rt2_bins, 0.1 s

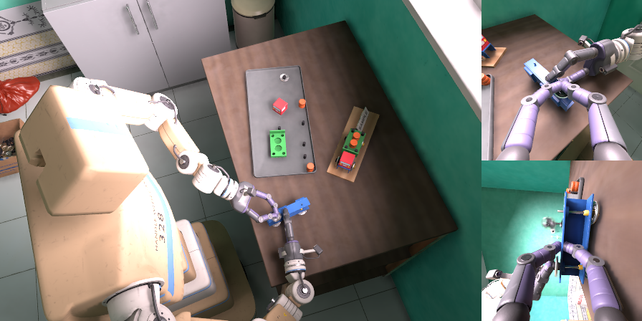R 425 -56 53, 27 96 -1, 2 -1 -100, 0, tips 0 -6 145, 0 7 146. L 390 -47 75, 63 -56 -53, -66 -75 1, 0, tips 0 5 145, 0 -4 146. Base. Camera 222 -399 1257, 11 42 -90, 93 -37 -6

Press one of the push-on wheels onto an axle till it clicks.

0 128 128 128 128 128 128 255 128 128 128 128 128 128 128 128 128 128 128 128 255 128 128 128 128 128 128 128 128 128
